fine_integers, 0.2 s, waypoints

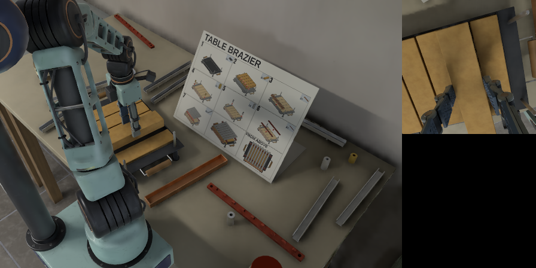R 305 302 125, 0 0 -100, -18 -98 0, 53. Base. Camera -159 -428 963, 51 47 -72, 68 -73 1
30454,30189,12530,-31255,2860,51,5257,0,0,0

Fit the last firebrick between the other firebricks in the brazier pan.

30511,30059,12752,-31226,2845,32,4083,0,8,0
